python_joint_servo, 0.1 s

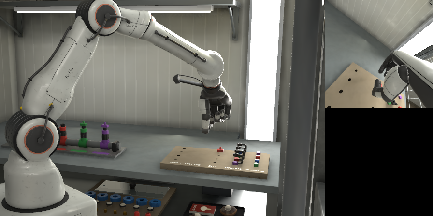R joints 12 26 90 25 49 -78, 726 -33 91, -1 1 -100, 87 50 -1, 12, tips 24 42 155, 24 91 157, 9 61 105, -14 57 94, -31 55 84. Torso joints 459. Base. Camera -445 -993 472, 69 70 -19, 71 -70 1
arm.servo_j([0.210, 0.454, 1.574, 0.433, 0.847, -1.361])
arm.gripper.move(0.012)
arm.move_thumb(0.024, 0.042, 0.155)
arm.move_index(0.024, 0.091, 0.157)
arm.move_middle(0.009, 0.061, 0.105)
arm.move_ring(-0.014, 0.057, 0.094)
arm.move_little(-0.031, 0.055, 0.084)
torso.move(0.459)
base.move(0.000, 0.000, 0.000)

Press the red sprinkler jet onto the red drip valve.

arm.servo_j([0.246, 0.530, 1.478, 0.427, 0.875, -1.394])
arm.move_thumb(0.024, 0.043, 0.155)
arm.move_index(0.025, 0.090, 0.157)
arm.move_little(-0.030, 0.055, 0.084)
